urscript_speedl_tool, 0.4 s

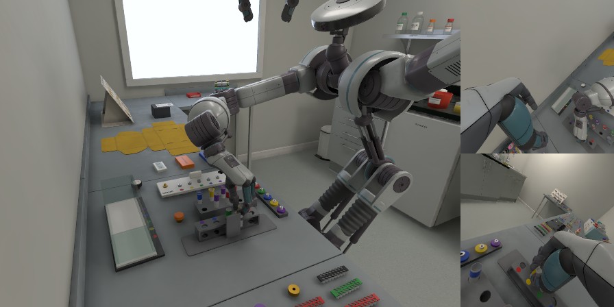R 31 469 682, 6 100 -5, 70 -8 -71, 4, tips 22 44 153, 34 68 155, 8 69 154. L 74 -39 613, 0 100 0, 99 0 16, 36, tips 21 -19 153, 22 -97 154, 8 -54 93. Base. Camera 544, 0 40 92, 100 -1 0

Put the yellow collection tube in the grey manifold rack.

speedl(in_tool([0.000, 0.000, 0.000, 0.00, 0.00, 0.00]), a=5) # right
rq_move(238) # right
set_thumb([-0.003, -0.032, 0.009]) # right
set_index([0.004, 0.019, 0.006]) # right
set_middle([0.001, 0.017, 0.006]) # right
speedl(in_tool([0.000, 0.000, 0.000, 0.00, 0.00, 0.00]), a=5) # left
rq_move(177) # left
set_thumb([0.000, 0.000, 0.000]) # left
set_index([0.000, 0.000, 0.000]) # left
set_middle([0.000, 0.000, 0.000]) # left
set_base([0.000, 0.000, 0.000])
